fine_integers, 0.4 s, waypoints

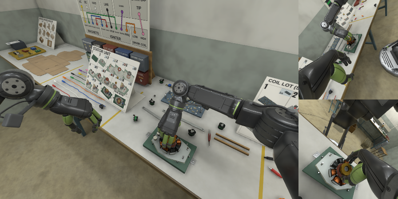R 433 -48 875, 0 2 -100, -92 38 0, 50, tips 15 14 124, 23 79 126, 6 79 125, -10 41 66, -21 39 60. L 360 252 1005, -1 1 -100, -36 93 1, 33, tips 15 -23 124, 24 -70 125, 6 -71 125, -10 -40 66, -22 -39 59. Base. Head 6 41. Camera 107 12 1382, 75 7 -66, 10 -100 0
43330,-4834,87501,-17368,26060,184,5039,1524,1394,12411,2326,7922,12569,613,7944,12522,-973,4055,6642,-2141,3866,5964,35972,25164,100470,5703,-30837,-126,3271,1486,-2273,12430,2398,-7011,12499,637,-7077,12499,-986,-4019,6611,-2153,-3871,5931,0,0,0,986,7191

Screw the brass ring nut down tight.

43325,-4984,87530,-17402,26004,52,5025,1524,1363,12413,2323,7916,12571,614,7939,12526,-976,4014,6595,-2122,3865,5967,35944,25007,100529,5701,-30854,-146,3263,1503,-2230,12426,2396,-7016,12497,614,-7139,12488,-991,-4030,6546,-2111,-3899,5847,-4,-10,-5,1006,7184
